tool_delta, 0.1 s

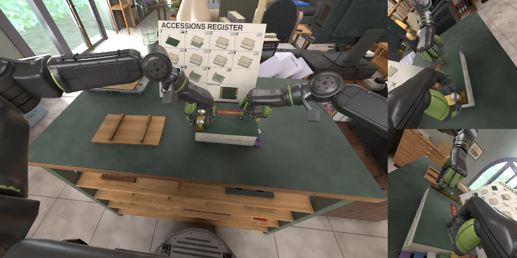R 171 373 380, -34 93 11, -89 -35 30, 0, tips 21 44 80, 17 51 125, 6 44 75, -10 40 66, -20 34 61. L 20 359 346, 0 100 0, -98 0 -19, 27, tips 15 -26 124, 24 -68 125, 6 -69 125, -10 -40 62, -22 -39 55. Base. Head 7 49. Camera 441, 0 75 66, 100 0 0

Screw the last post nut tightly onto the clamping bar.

R502495509502501500500t500500500i500497500m500499499r500500500l500500500 L500499500500500461501t500500500i500501500m500500500r500500502l501501502 B500500500
